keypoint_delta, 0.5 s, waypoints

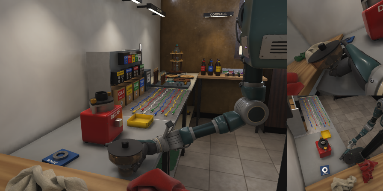R -64 404 639, -46 31 -83, -89 -22 40, 87, tips 11 9 126, 27 143 97, 4 77 127, -13 71 122, -39 124 85. Base. Camera 1167, 0 25 97, 100 1 0

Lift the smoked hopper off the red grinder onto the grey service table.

R500503499486497507513504495t499515499i500500500m500495499r501492498
